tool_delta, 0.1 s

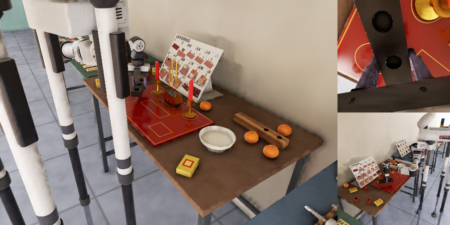R -151 553 1231, 0 100 1, 99 0 -12, 50. Base. Camera 631, 0 50 87, 100 -1 0

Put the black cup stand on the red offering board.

R473523497500500481490 B500500500
